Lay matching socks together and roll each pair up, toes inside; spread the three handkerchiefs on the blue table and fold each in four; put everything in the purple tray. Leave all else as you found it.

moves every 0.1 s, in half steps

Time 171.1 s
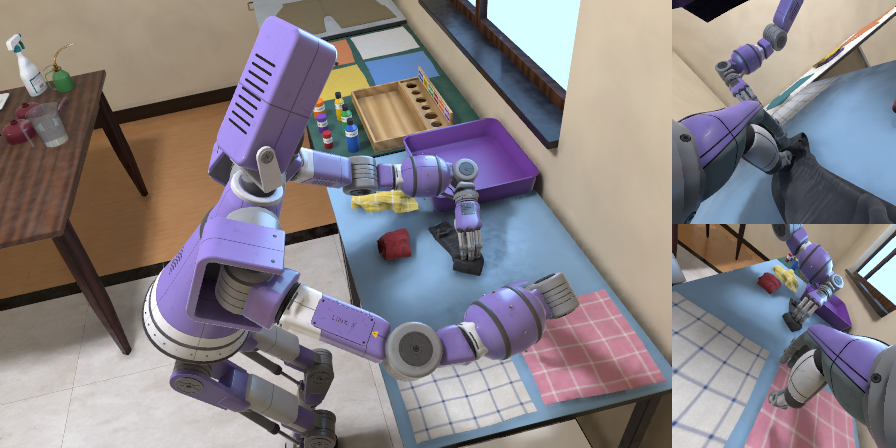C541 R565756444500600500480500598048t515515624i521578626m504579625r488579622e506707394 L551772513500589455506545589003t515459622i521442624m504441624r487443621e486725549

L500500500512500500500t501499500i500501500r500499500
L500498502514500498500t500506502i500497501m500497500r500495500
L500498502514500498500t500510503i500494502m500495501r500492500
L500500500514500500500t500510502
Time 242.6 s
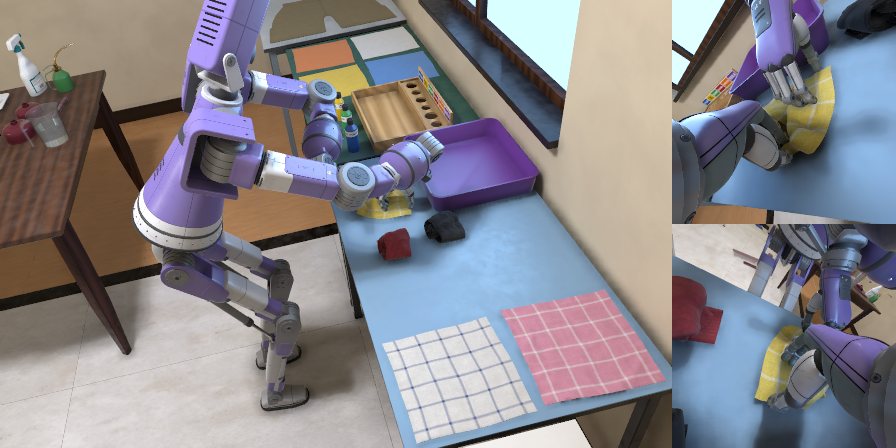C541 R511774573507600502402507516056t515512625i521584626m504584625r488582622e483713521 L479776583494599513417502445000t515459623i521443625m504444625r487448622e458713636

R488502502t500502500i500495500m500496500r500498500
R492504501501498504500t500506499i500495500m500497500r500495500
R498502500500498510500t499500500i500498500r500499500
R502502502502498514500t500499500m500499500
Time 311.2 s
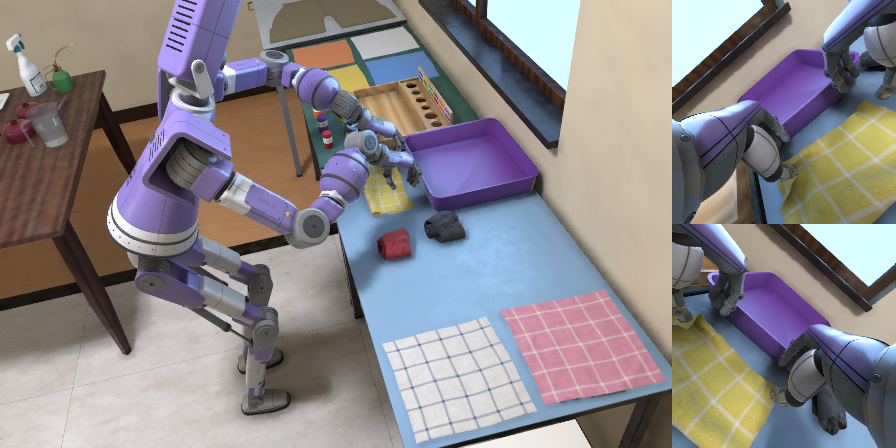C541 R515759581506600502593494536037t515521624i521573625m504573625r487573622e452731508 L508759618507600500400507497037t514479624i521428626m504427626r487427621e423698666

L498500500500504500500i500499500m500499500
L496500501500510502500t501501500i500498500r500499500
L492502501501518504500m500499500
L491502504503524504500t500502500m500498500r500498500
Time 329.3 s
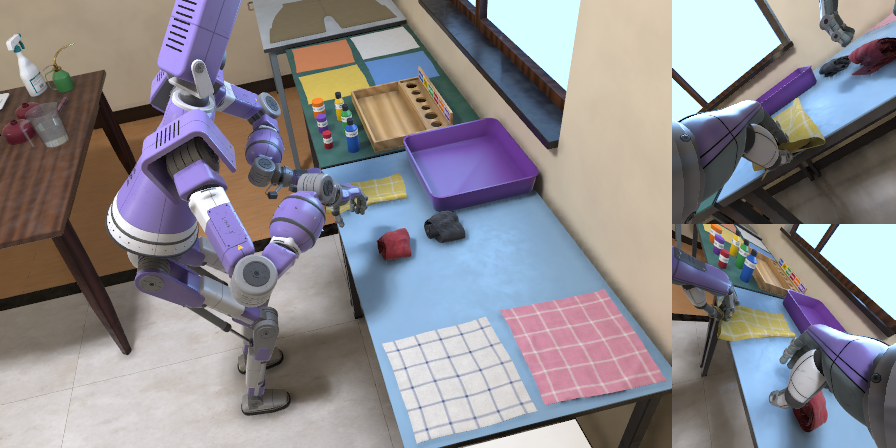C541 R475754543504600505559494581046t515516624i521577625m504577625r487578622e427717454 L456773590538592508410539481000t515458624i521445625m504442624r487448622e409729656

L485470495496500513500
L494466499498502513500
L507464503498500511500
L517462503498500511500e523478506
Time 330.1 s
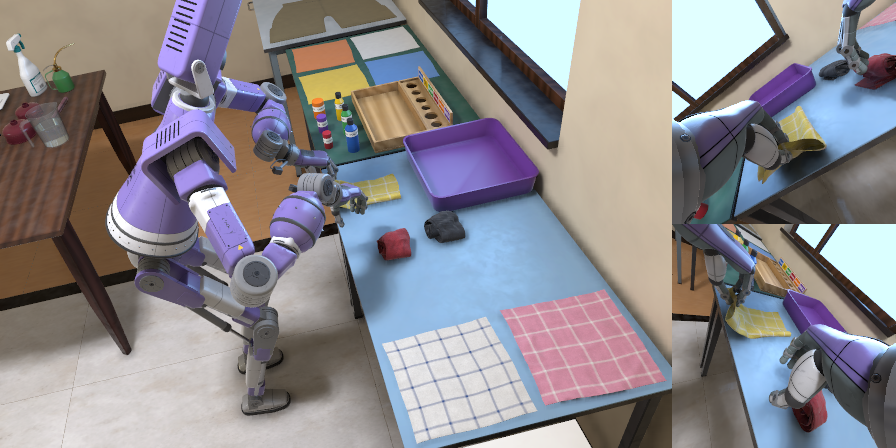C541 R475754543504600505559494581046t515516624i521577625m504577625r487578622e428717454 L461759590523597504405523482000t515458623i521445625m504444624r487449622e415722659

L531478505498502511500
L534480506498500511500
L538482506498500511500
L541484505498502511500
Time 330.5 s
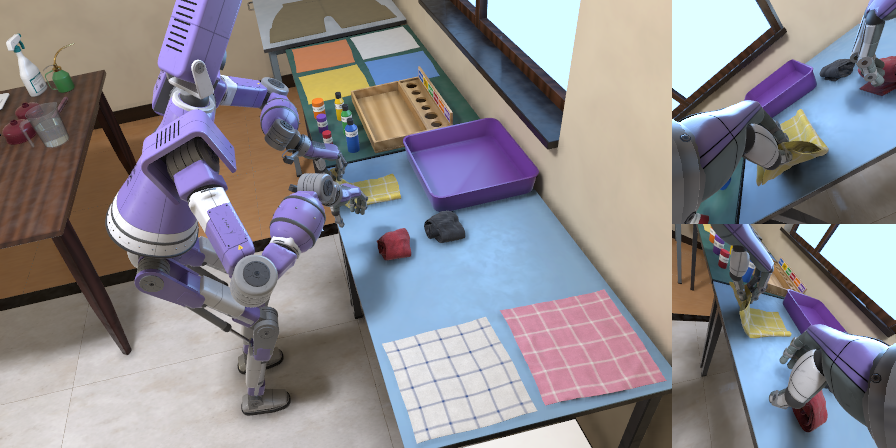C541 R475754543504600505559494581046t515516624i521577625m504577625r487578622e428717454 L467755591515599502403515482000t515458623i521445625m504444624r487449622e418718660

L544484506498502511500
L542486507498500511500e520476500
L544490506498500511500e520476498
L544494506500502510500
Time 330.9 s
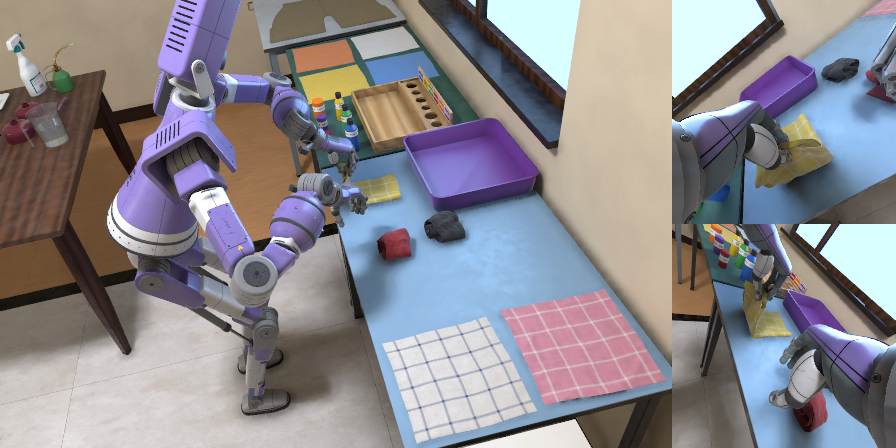C541 R475754543504600505559494581046t515516624i521577625m504577625r487578622e428718454 L476753593507600501402507483000t515458623i521445625m504444624r487449622e422714660

L544496508500502510500
L540498507498502511500
L541502505498502511500
L544506506498502511500
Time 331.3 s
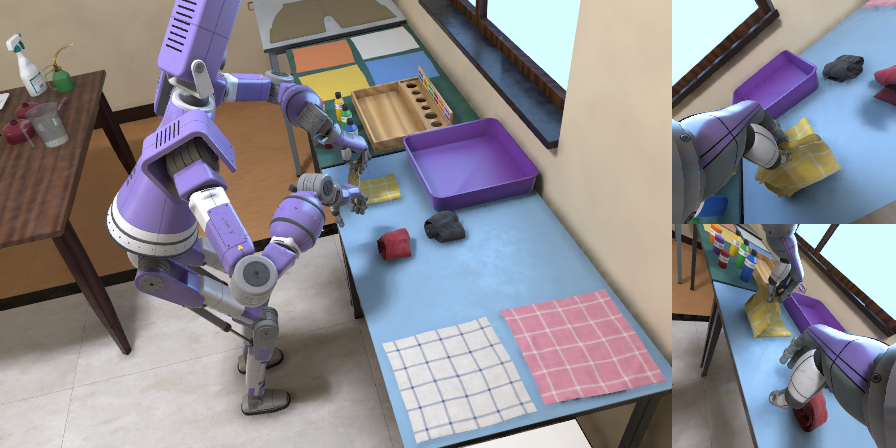C541 R475754543504600505559494581046t515516624i521577625m504577625r487578622e427717454 L485753594499600500401499484000t515458623i521445625m504444624r487449622e425711658

L544510506498502511500
L540512507497502509500
L540516505498502511500
L540516507498502511500e518490485
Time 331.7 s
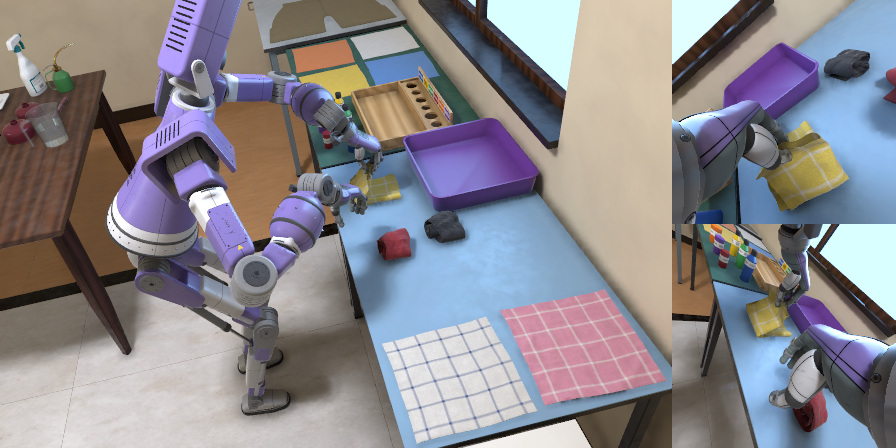C541 R475754543504600505559494581046t515516624i521577625m504577625r487578622e428717454 L493756595491600498401491485000t515458623i521445625m504444624r487449622e428710656

L540518505500502510500
L536518506499502508500
L531524505499502508500
L531524505497500509500
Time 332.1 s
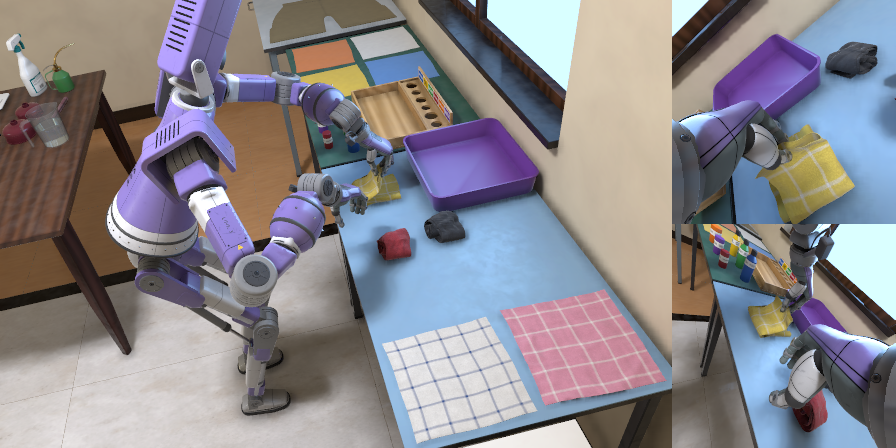C541 R475754543504600505559494581046t515516624i521577625m504577625r487578622e427717454 L499759596486599498402486487000t515458623i521445625m504444624r487449622e432709652

L529528505499500508500
L527530503499500506500
L519526503499500504500
L513520502
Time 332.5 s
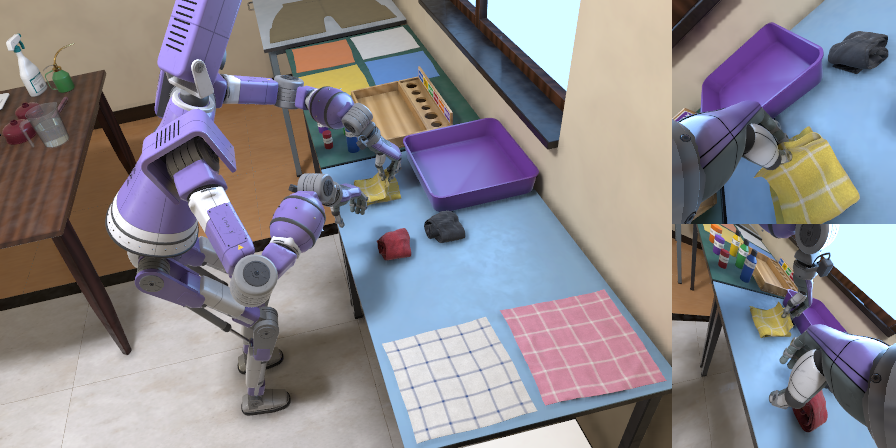C541 R475754543504600505559494581046t515516624i521577625m504577625r487578622e427717454 L504765597480598496403480487000t515458623i521445625m504444624r487449622e434710648

L506510501500500502500
hold
L502500502
hold
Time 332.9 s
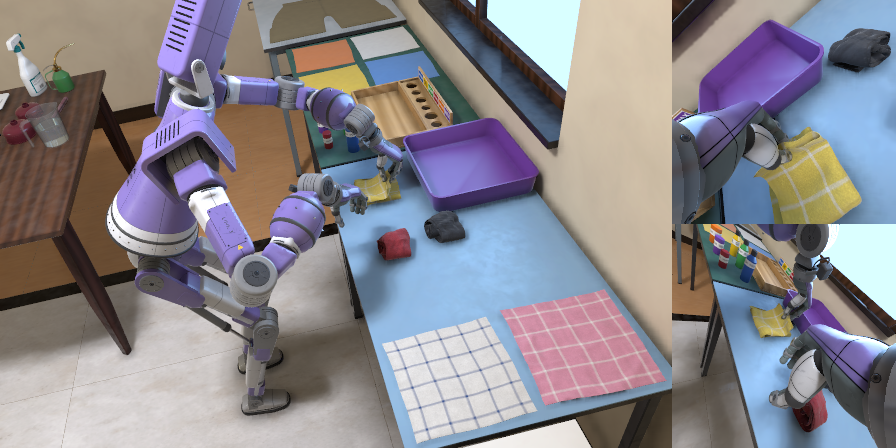C541 R475754543504600505559494581046t515516624i521577625m504577625r487578622e427717454 L505766597479598497403479487000t515458623i521445625m504444624r487449622e435711647

hold
L500502500
L506508501499500506500
L514514501499500514500
L518514501497500519500
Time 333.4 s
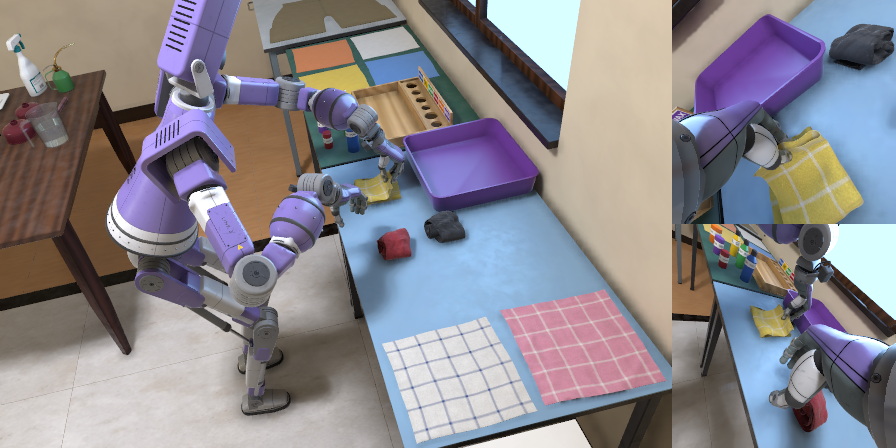C541 R475754543504600505559494581046t515516624i521577625m504577625r487578622e427717454 L506768598475597496404475487000t515458623i521445625m504444624r487449622e436711644

L518516501498500521500
L519516503499500518500
L516514501499500516500
L510508500500500502500t501492497i500506498r500499500
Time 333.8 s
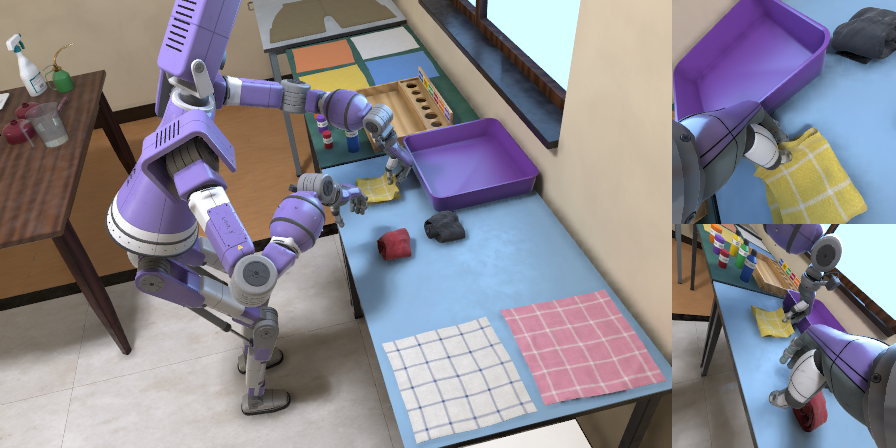C541 R475754543504600505559494581046t515516624i521577625m504577625r487578622e427717454 L509771598462592495409462488000t515458623i521445625m504444624r487449622e441709636

L506502501502500487500t501501500i500500499m500499501r500495500
L505502503502500477500t500507501i500496500m500497501r500493500e487504529
R500500500500502500500 L506500501502500477500m500498501
L506500501502500477500t500511501i500492501m500495501r500492500
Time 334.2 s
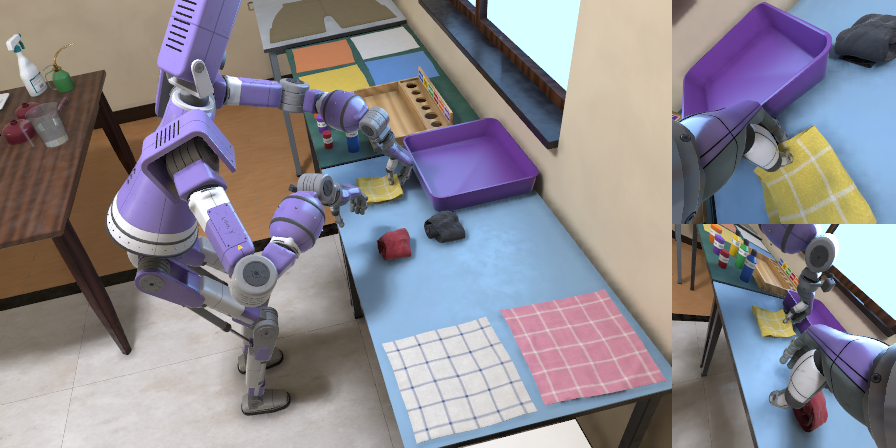C541 R475754543504600505559494581046t515516624i521577625m504577625r487578622e427717454 L511771598473596496405473487006t515463624i521442625m504441625r487442622e439710640

L504500499502500477500t500504500i500497500m500498500r500497500
L504502501504500477500t500507500i500494500m500494500r500493500
L504500501504500477500t500501500i500499500m500498500r500498500
L504502501502500477500t500506500i500494500m500493500r500493500
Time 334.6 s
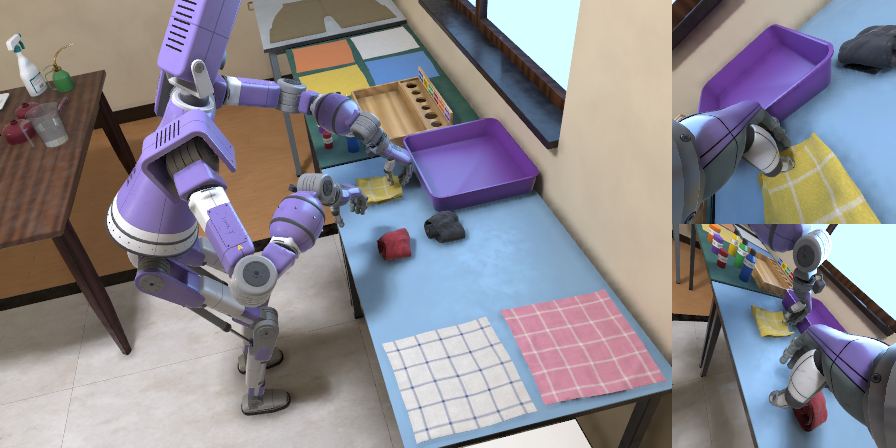C541 R475754543504600505559494580046t515516624i521577625m504577625r487578622e427717454 L513771599487599498402487487017t515469624i521437625m504437625r487437622e436712644

L504502501502500477500t500502500i500498500m500498500r500498500
L506500501502500477500t500507500i500493500m500493500r500493500
L506498501502500479500t500502500i500498500m500499500r500499500
L504482501501500486500t500506500i500495500m500495500r500495500
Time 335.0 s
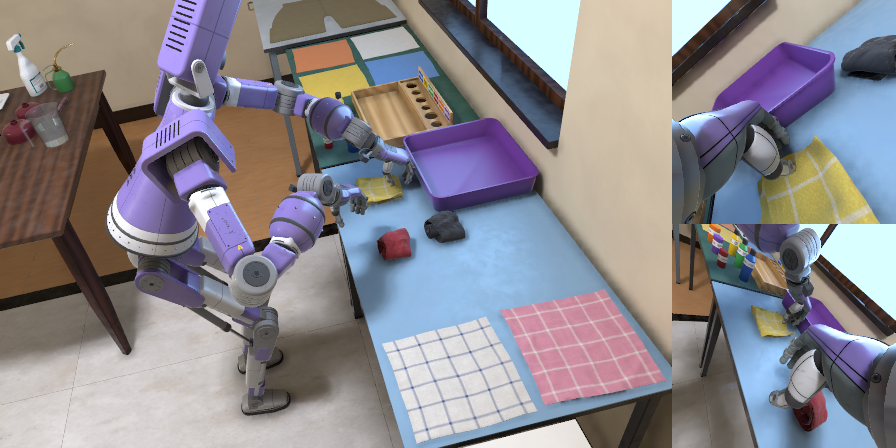C541 R475754543504600505559494580046t515516624i521577625m504577625r487578622e427717454 L515771599505600500401505487029t515475624i521431625m504431625r487431622e432715646

L502468502t500502500i500499500m500499500r500499500
L502456500501500496500t501504500i500496500m500496500r500496500
L500458500t501502500i500498500m500498500r500498500e506478511
L490460502t500503500i500497500m500497500r500497500
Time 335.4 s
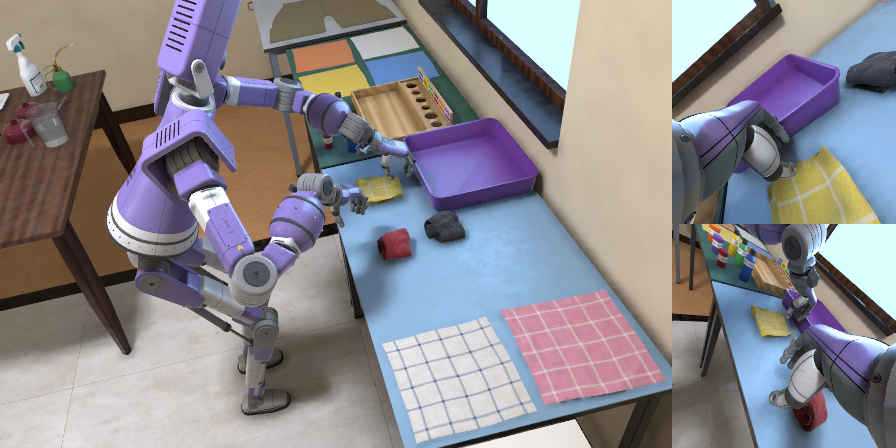C541 R475754543504600505559494580046t515516624i521577625m504577625r487578622e427718454 L515764599509600501401509487035t515478624i521428625m504428625r487428622e432713649

L478464504500502500500t500502500
L472466505t500503500i500498500m500497500r500497500
L472468505500504500500i500498500
L472468503t500503500i500498500m500498500r500498500
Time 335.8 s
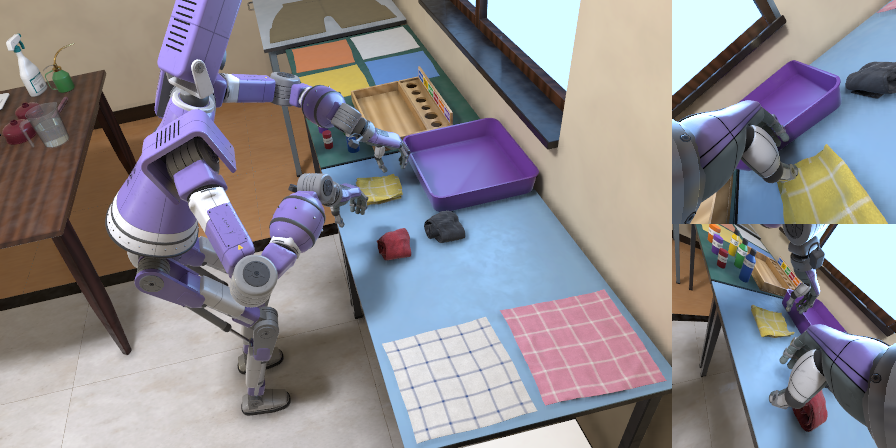C541 R475754543504600505559493580046t515516624i521577625m504577625r487578622e427718454 L510756600510600501401510489041t515481624i521426625m504425626r487425622e430710653

L474472505500504502500
L484482503t500501500
hold
hold
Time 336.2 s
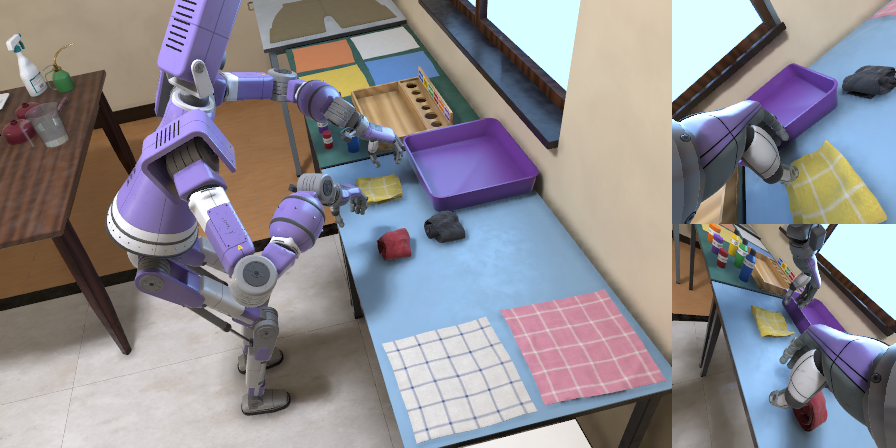C541 R475754543504600505559494580046t515516624i521577625m504577625r487578622e427718454 L507753600509600501401509490043t515483624i521424625m504424626r487424622e429708656

L500500500
hold
B500499500
B501496499
B501493499
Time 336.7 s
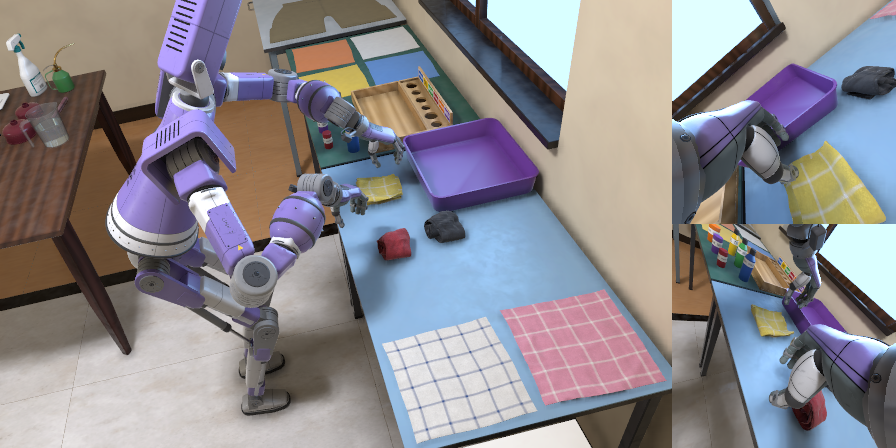C541 R475754543504600505559494580046t515516624i521577625m504577625r487578622e428718454 L507753600509600501401509490043t515483624i521424625m504424626r487424622e429708655

B501490499
B500487499
B500484498
B501481497
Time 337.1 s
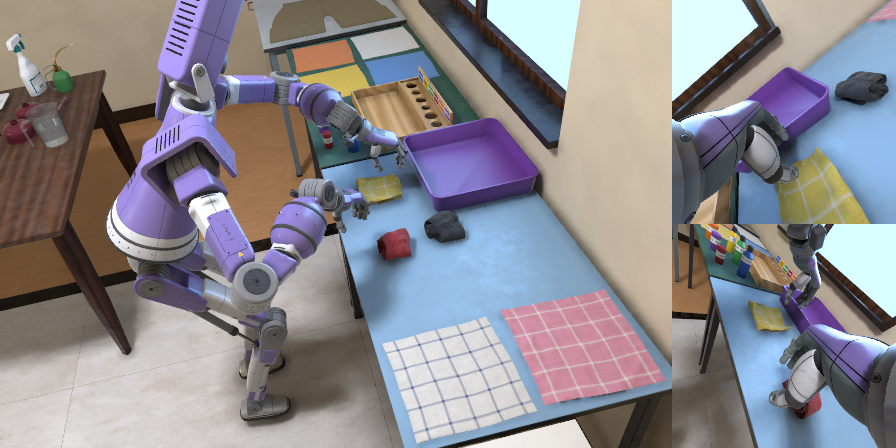C541 R477754538504600505560494580046t515516624i521577625m504577625r487578622e428718449 L508753594509600501401509491043t515483624i521424625m504424626r487424622e431708650

B502478497
B502475497
B501473497
B501472496
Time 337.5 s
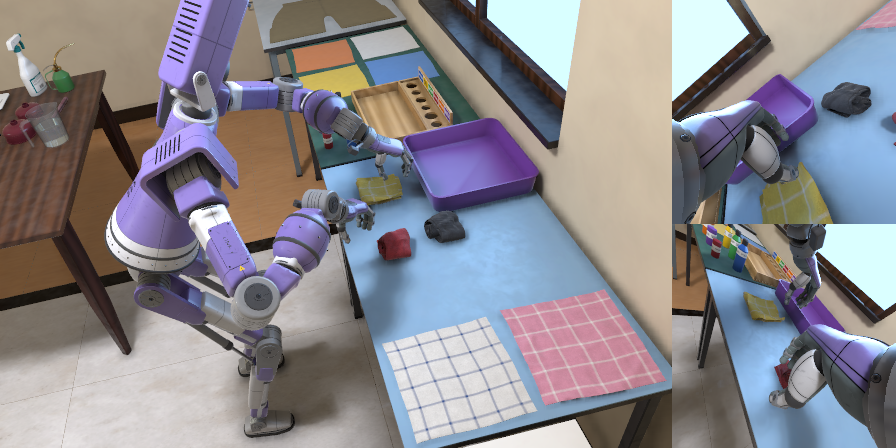C541 R479754527504600505560494579046t515516624i521577625m504577625r487578622e430718439 L511753583509600501401509492043t515483624i521424625m504424626r487424622e434708640

B502469496
B502467495
B502465495
B502463495
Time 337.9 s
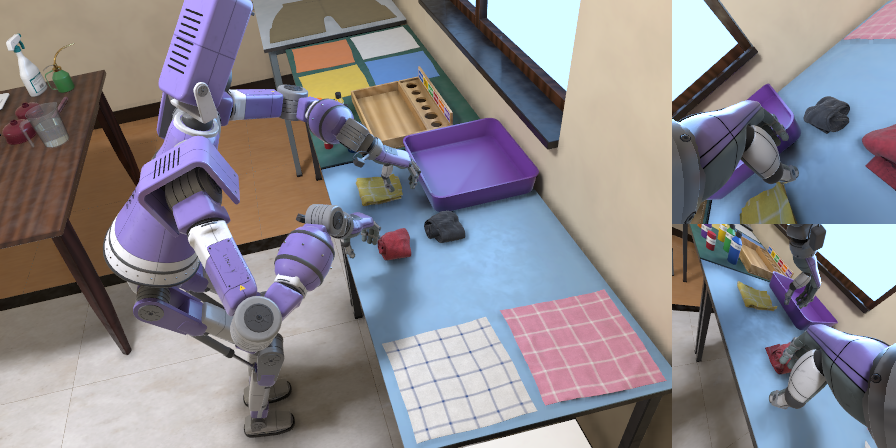C541 R483754510504600505562494579046t515516624i521577625m504577625r487578622e432718425 L515753567509600501401509493043t515483624i521424625m504424626r487424622e439708626

B502462495
B502462495
B502460495
B502459495
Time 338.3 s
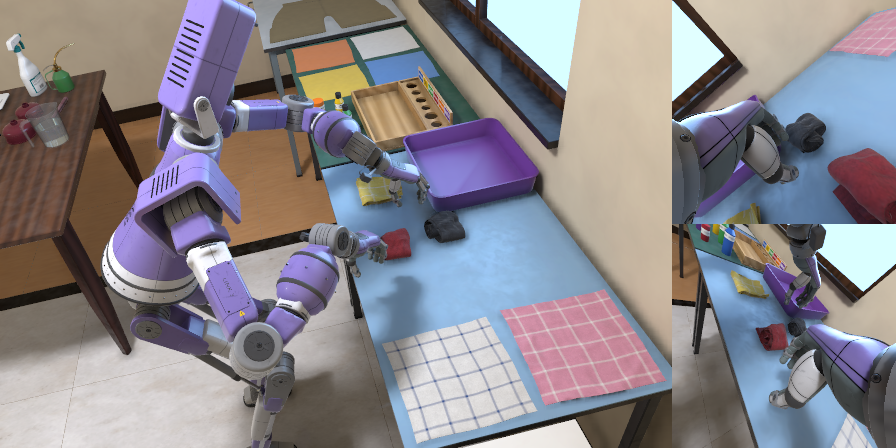C541 R485754495504600505563494578046t515516624i521577625m504577625r487578622e434718408 L519753551509600500401509494043t515483624i521424625m504424626r487424622e444708610

B502459495
B502459495
L500500500 B502459494
B502458494
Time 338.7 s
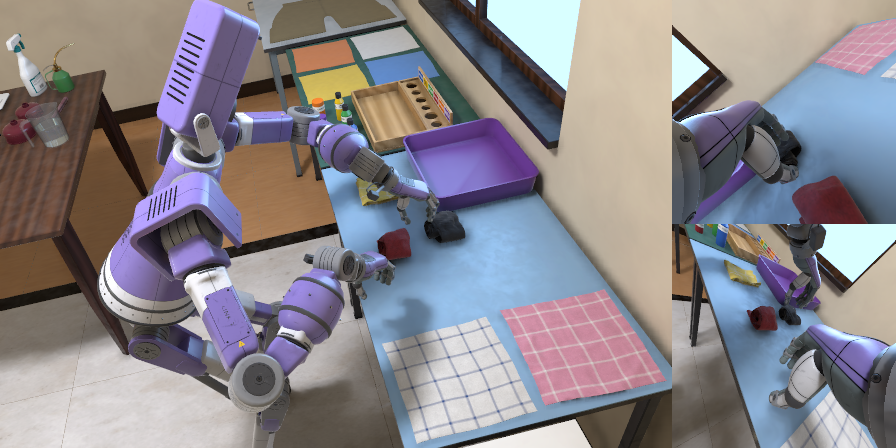C541 R489754475505600505564494577046t515516624i521577625m504577625r487578622e436718391 L524753530509600500400509496043t515483624i521424625m504424626r487424622e449708592

B503458494
B503459495
B502460495
B502460495
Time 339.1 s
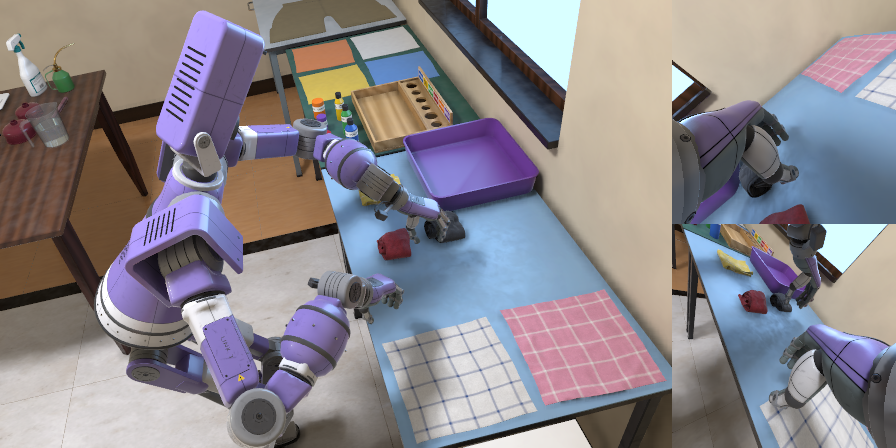C541 R492754456505600505565494576046t515516624i521577625m504577625r487578622e438718373 L528753511509600500400509498043t515483624i521424625m504424626r487424622e454708574

B502462495
B502463495
B502464495
B502466496
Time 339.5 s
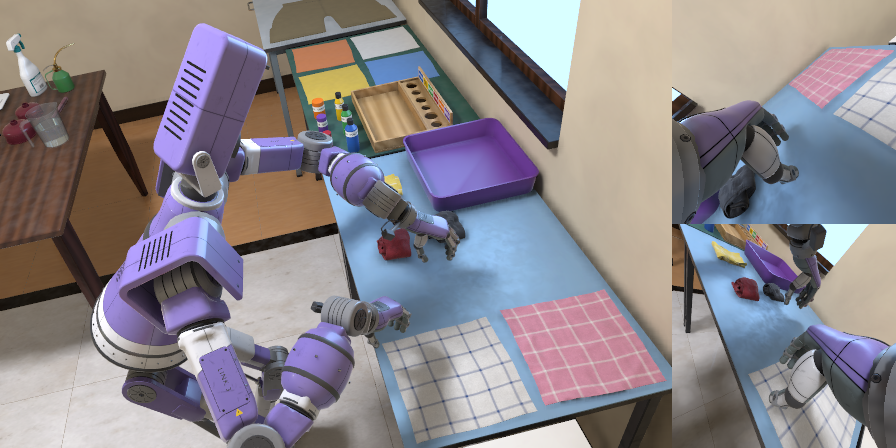C541 R495754440505600505566494575046t515516624i521577625m504577625r487578622e439718357 L531753493509600500400509499043t515483624i521424625m504424626r487424622e458708558

B502468496
B501471496
B501473496
B501475497
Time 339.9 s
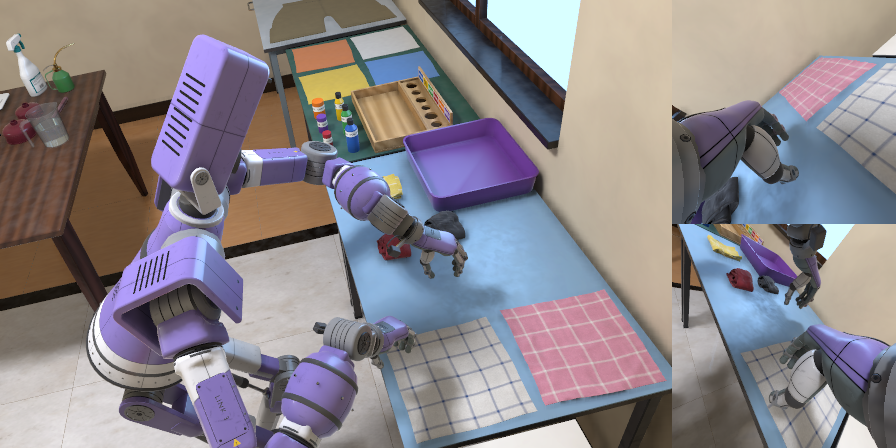C541 R496754427505600504567494574046t515516624i521577625m504577625r487578622e440718344 L533753480509600500400509500043t515483624i521424625m504424626r487424622e461708545

B501477497
B501480497
B501483498
B501486498
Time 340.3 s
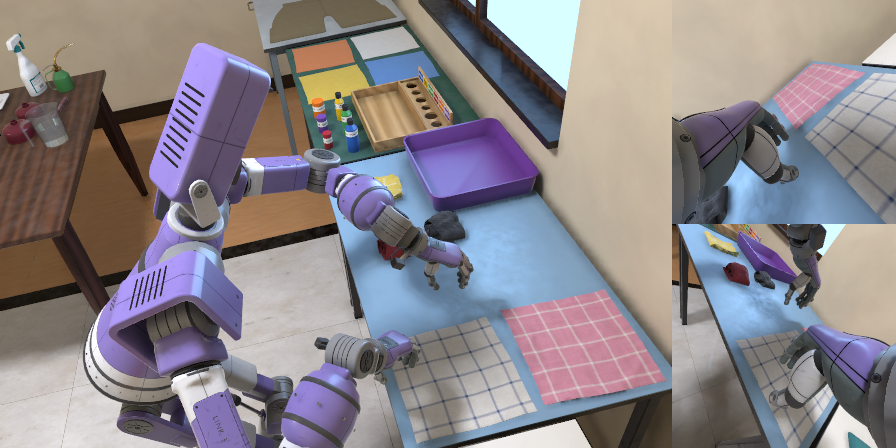C541 R497754418505600505567493574046t515516624i521577625m504577625r487578622e440718335 L534753471509600500400509501043t515483624i521424625m504424626r487424622e463708536

B501489499
B501492499
B500494499
hold
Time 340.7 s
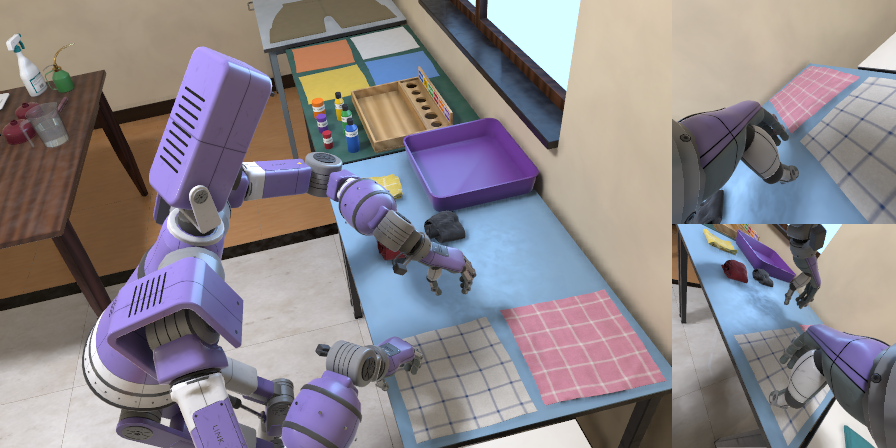C541 R498754414505600504568494573046t515516624i521577625m504577625r487578622e440718332 L535753468509600500400509501043t515483624i521424625m504424626r487424622e464708532

hold
hold
hold
hold
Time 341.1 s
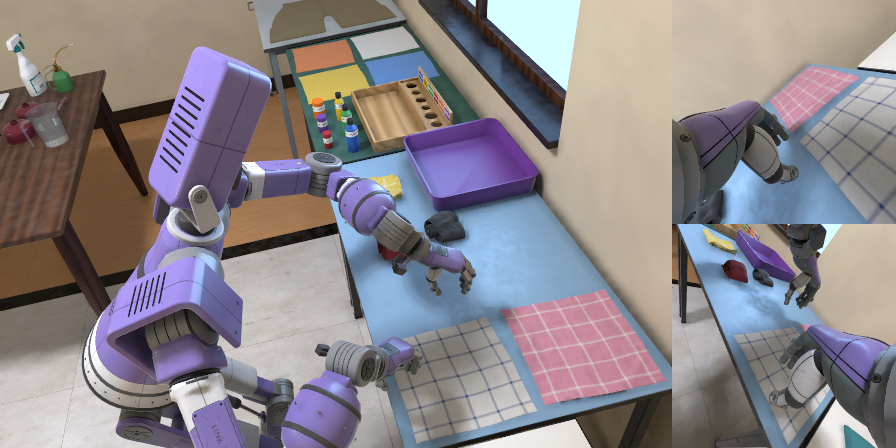C541 R498754415505600504568494573046t515516624i521577625m504577625r487578622e440718331 L535753468509600500400509501043t515483624i521424625m504424626r487424622e464708532

hold
R502500498502502500500m500501500r500501500 L491502495i500499500m500499500r500499500
R505502493502504498500t500498500i500502500m500502500r500502500 L478504490500502498500t500502500i500498500m500498500r500498500
R508506486503508495500 L460508483499502494500
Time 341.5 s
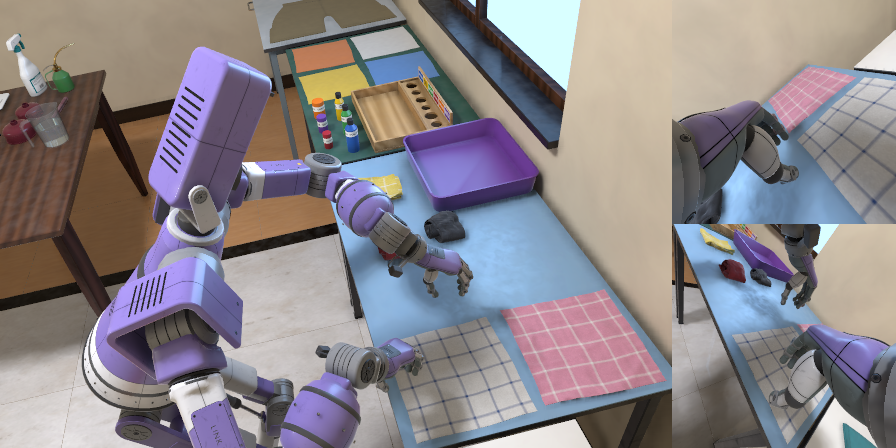C541 R498754414506600505569492572048t515515624i521578625m504579625r487579622e440717331 L532753466510599500401510502045t515483624i521423625m503423626r487423622e463709532

R511508480505512493500t500498500i500503500m500502500r500502500 L445510477501504492500t500502500i500498500m501498500r500498500
R510510478507516493500 L438514472501504492500t500502500i500498500m501498500r500498500
R510514478507516493500t500498500i500502500m500502500r500502500 L438516470499504492500t500502500i500498500m500498500r500498500
R510516478507516493500 L440518472499504492500t500503500i500497500m500497500r500497500e486522500
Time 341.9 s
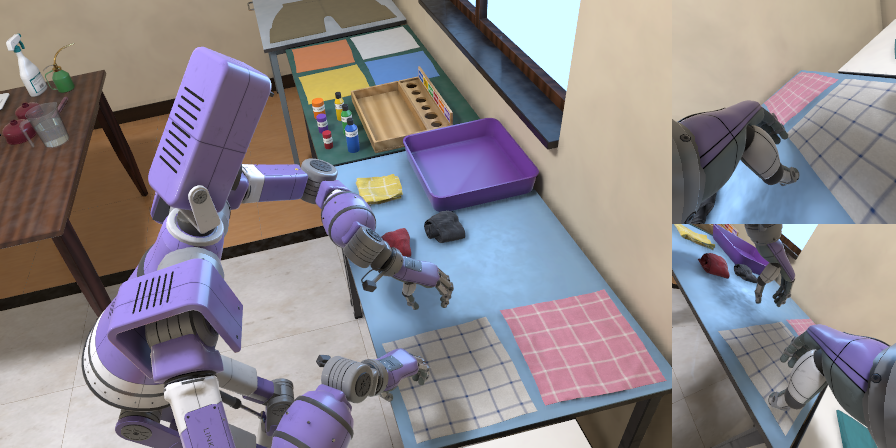C541 R501757409511599509576485564052t515513624i521581625m504581625r487581622e435716328 L520756460516599499401516504050t515485624i521421625m504421626r487420622e460714533

R510516478506516491500t500497500i500502500m500502500r500503500 L441518474501504492500e488520500
R506516479506516491500m500502500 L445520475501504492500t500503500i500497500m500497500r501497500e485522497
R504518479506516491500t500498500i500502500m500502500r500502500 L447520475499504492500e483526495
R500520480507516493500m500502500 L449522477499504492500t500503500i500497500m500498500r500497500e483528495
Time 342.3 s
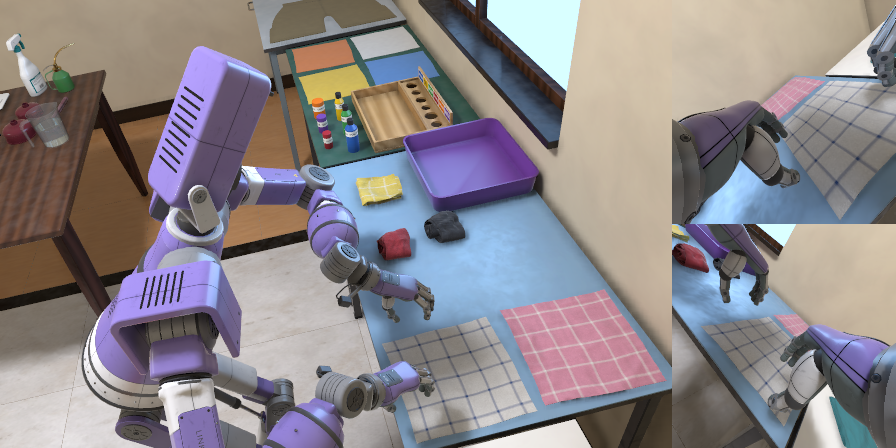C541 R503760405519597512581478554057t514511624i521583625m504583625r487583622e428716327 L509760455522597498403522507056t515488624i521418625m504418626r488417622e457719532

R498522480505518491500t501498500i500502500m500502500r500502500 L451524478500504490500m500498500e482530493
R498522480504524489500 L456524481500502490500t500502500m500498500r500498500e482530491
R498524478504528489500t500498500i500502500m500502500r500502500 L452526480500502490500t501502500i500498500m500498500r500498500e480532489
R496526478504528489500 L454528482498500488500e479532487
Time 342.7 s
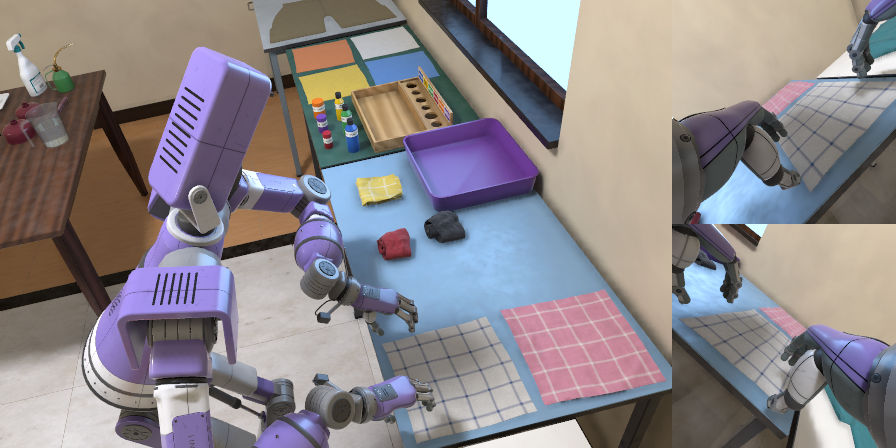C541 R503764401527595512587470539060t515509624i521585625m504585625r487585622e419721328 L499765451529596497405530509060t515491624i521415625m504415626r488415622e453725530

R496528478504528489500t500498500i500502500m500502500r500502500 L456528481498500488500t500502500i500498500m500498500r500498500
R495534483504530489500 L463532484498500488500
R496536487502528489500 L472534489500500488500
R497542492502522489500t500499500 L481542495500500490500t500501500
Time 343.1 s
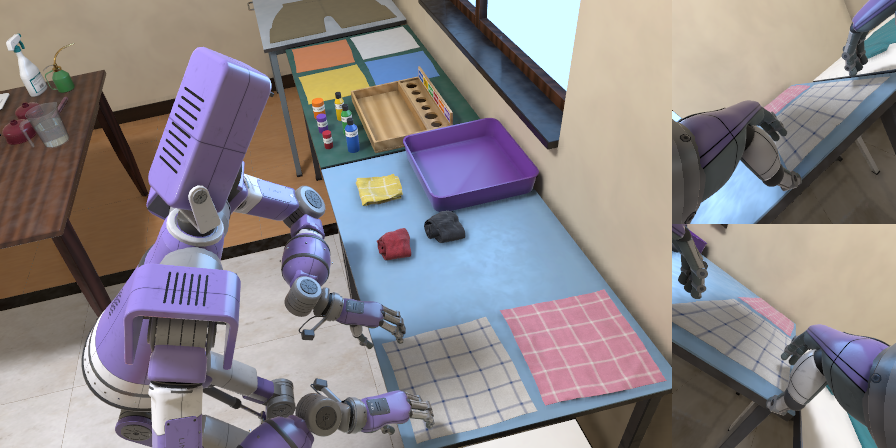C541 R502771397537593508591463520063t515508624i521586625m504586625r487587622e407732337 L493771448538593497408538509063t515492624i521414625m504414626r487413622e448731528

R497544496501514492500 L489546496499500492500
R498540500 L496540499e489510496
R498530500500502498500 L498530500500500498500e497504496
R500516500 L500514500
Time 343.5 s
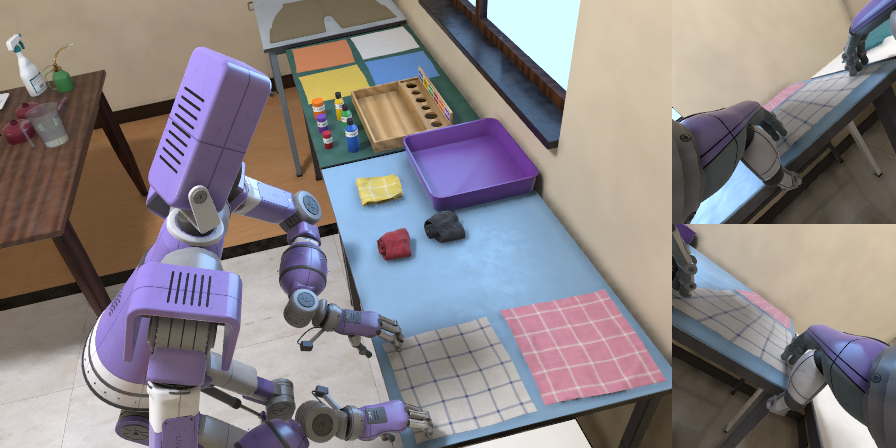C541 R502779397540592507590460516064t515507624i521586625m504586625r487587622e400738344 L492779448540591496409541508064t515493624i521414625m504414626r487413622e445734527

hold
L500500500
hold
R500500500
R500506500 L500506500
R500510500 L500508500
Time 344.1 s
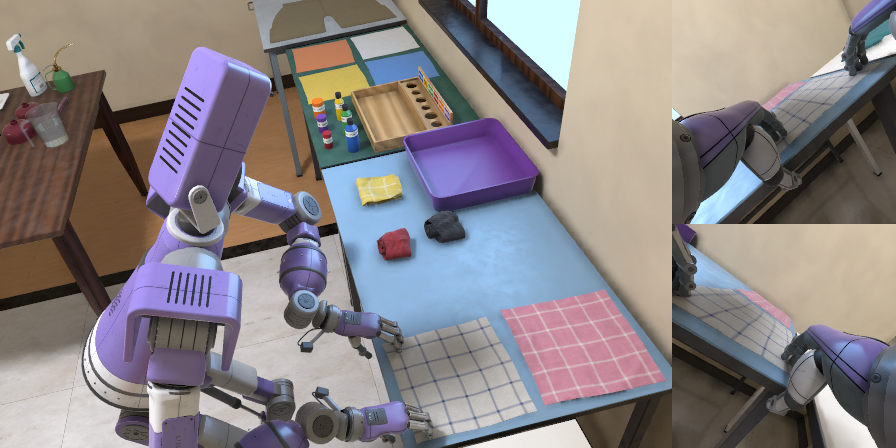C541 R502780397540592507590460516064t515507624i521586625m504586625r487587622e400738345 L492780448540591496409540508064t515493624i521414625m504414626r487413622e445734527

R500510500
R498506500t500501500i500499500r501499500 L500500500t500499500r500501500
R494504499501500496500m500498500 L496500499499500496500i500501500m500501500
R491504497501500494500t500503500i500497500m500497500r500498500 L493502497499500494500t500498500i500502500m500502500r500502500
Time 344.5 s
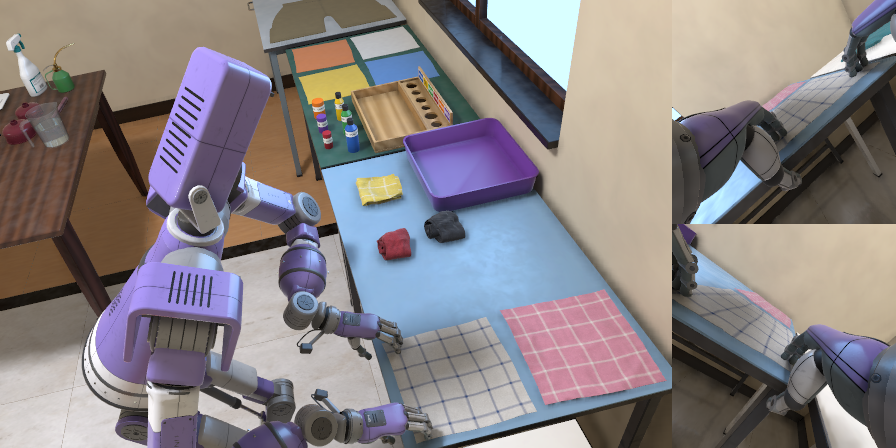C541 R501780397542591507589458516064t515508624i521586625m504587625r488586622e399738346 L491780448542591496410542508063t515492624i521414625m504414626r488414622e445735527

R489504498501500494500t500504500m500499500r500495500 L491502497499500492500t500496500
R489502498501500494500t500510500i499494500m500497500r500495500 L489502498501500492500t500498500i500502500m500502500r500502500
R487502498501500494500t500502500i500497500m500496500r500498500 L489502498501500494500t500496500i499502500r500502500
R487502498501502494500t500506500i500495500m500497500r500497500 L489502496499500494500t500490499i499506499m500504499r500503500
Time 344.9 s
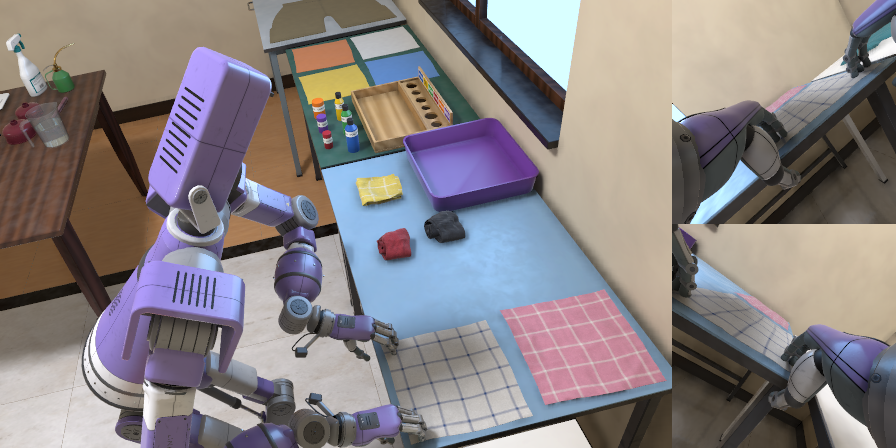C541 R499781396546588508587453515054t515514624i521583625m504584625r488582622e393739348 L490780447546589496412546508057t515489624i521417625m504416626r488416622e443736526

R489502496501502494500t500498500i500498500r500500499 L491500497499500492500t500499500i500501500m500501500
R489502498503500493500t500501500r500497500 L489502498499500492500t500493500i500505500m500504500r500503500
R489502498503500491500t500507499i500495500m500497500r500497500 L489502498499500492500t500502500i500501500m500502500
R489502498501500492500t500501500i500496500m500495500r500498500 L489502496499500494500t500499500i500503500r500503500
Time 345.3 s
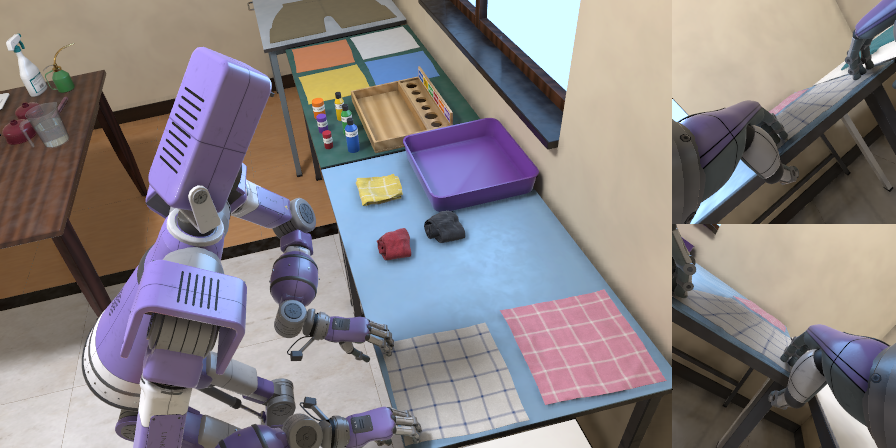C541 R497781396551586509584448514048t515518624i521581625m504582625r488579622e388739352 L488780446551586495415551508048t515484624i521421625m504420625r488419622e441738526

R487502498501500494500 L491502497501500494500t500498500m500501500
R489504498501500494500t500503500i500497500m500499500r500497500 L491502497501500492500t500499500i500502500m500503500r500503500
R489504498501500494500t500500501m500498500r500499500 L491502495499500492500t500497500m500501500
R489504496501500494500t500503500m500499500r500496500 L489502496499500494500t500493499i500505500m500503500r500503500
